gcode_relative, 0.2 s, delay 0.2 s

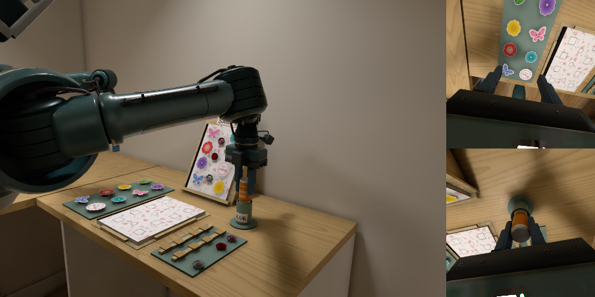R 568 -227 101, 1 0 -100, -1 -100 0, 30. L 419 205 182, 0 0 -100, -1 -100 0, 72. Base. Camera -149 -717 419, 76 61 -23, 63 -78 2

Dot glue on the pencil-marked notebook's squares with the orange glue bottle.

T1 G91 G1 X-0.9 Y0.5 Z24.6 A0.0 B0.0 C0.0 S25.4
